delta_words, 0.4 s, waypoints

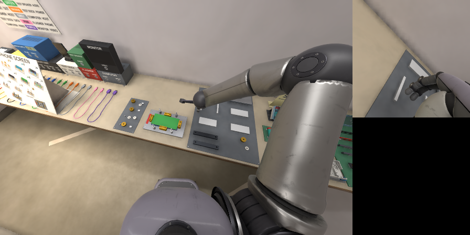R 132 527 396, 0 100 1, 44 -1 90, 41, tips 13 13 105, 20 66 106, 5 66 105, -8 34 56. Base. Head 2 58. Camera 598, 0 85 53, 100 0 0

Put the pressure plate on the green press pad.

R right 159 down 2 away 66 cw 10 open 1t500499500i500500500m500500500r500500500 B500500500
